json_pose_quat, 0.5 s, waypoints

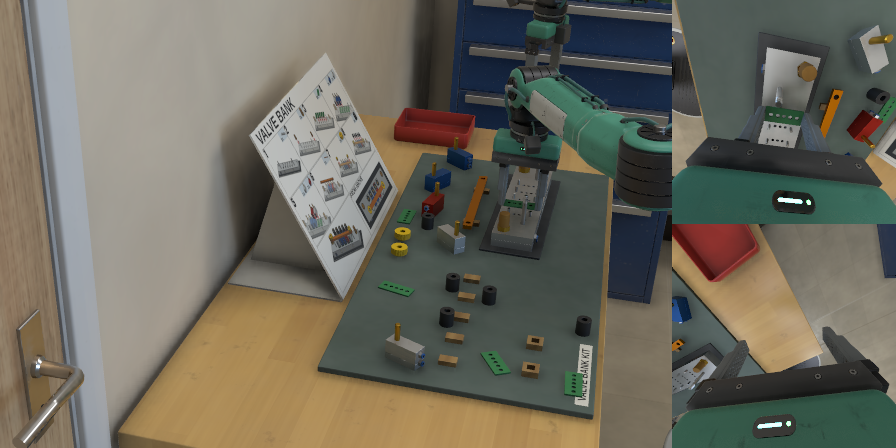R 704 -51 152, 0 0 -100, 0 -100 0, 110. L 541 372 70, 1 0 -100, 95 30 1, 53. Base. Camera -92 1880 837, 50 -74 -46, -82 -57 2
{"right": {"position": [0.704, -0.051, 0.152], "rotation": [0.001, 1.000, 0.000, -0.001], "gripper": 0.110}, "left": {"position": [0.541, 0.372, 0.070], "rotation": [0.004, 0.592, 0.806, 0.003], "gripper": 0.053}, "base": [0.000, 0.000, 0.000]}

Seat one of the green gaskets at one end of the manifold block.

{"right": {"position": [0.704, -0.051, 0.151]}, "left": {"position": [0.541, 0.371, 0.065], "rotation": [0.004, 0.591, 0.806, 0.004], "gripper": 0.043}}
